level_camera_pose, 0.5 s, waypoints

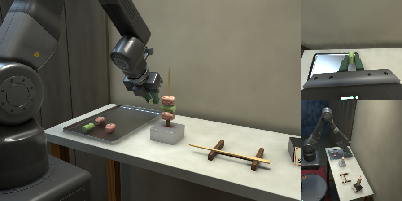R 7 270 978, 32 75 58, 89 -4 -45, 19. Camera 332, 0 27 96, 100 0 0
R502567495532575558589496455019

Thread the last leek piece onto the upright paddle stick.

R503556485556571543566492426016
